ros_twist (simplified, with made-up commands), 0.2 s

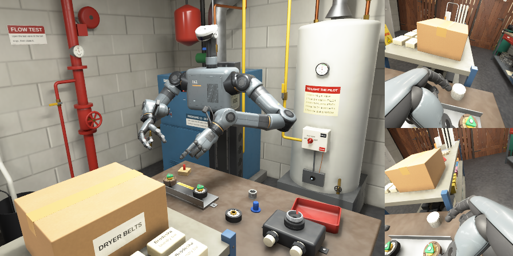R 597 13 1032, 9 74 -67, 95 -26 -16, 45, tips 17 3 124, 27 85 125, 6 44 75, -13 40 67. L 594 187 1021, 15 -69 -70, -95 -30 9, 54, tips 17 2 124, 28 -93 125, 6 -44 75, -13 -40 67. Camera 1458 803 1443, -79 -54 -28, -55 83 -5

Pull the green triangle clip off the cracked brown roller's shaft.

right_twist: {linear: {x: 0.003, y: 0.017, z: -0.033}, angular: {x: 0.00, y: 0.00, z: -0.02}}
right_gripper: {position: 0.030}
right_thumb: {thumb_x: 0.000, thumb_y: 0.036, thumb_z: 0.000}
right_index: {index_x: -0.003, index_y: -0.036, index_z: 0.001}
right_middle: {middle_x: 0.000, middle_y: 0.000, middle_z: 0.000}
right_ring: {ring_x: 0.000, ring_y: 0.000, ring_z: 0.000}
left_twist: {linear: {x: 0.013, y: -0.053, z: -0.075}, angular: {x: -0.01, y: 0.00, z: -0.04}}
left_gripper: {position: 0.044}
left_thumb: {thumb_x: 0.001, thumb_y: -0.050, thumb_z: 0.002}
left_index: {index_x: -0.004, index_y: 0.044, index_z: 0.005}
left_middle: {middle_x: 0.000, middle_y: 0.000, middle_z: 0.000}
left_ring: {ring_x: 0.000, ring_y: 0.000, ring_z: -0.005}
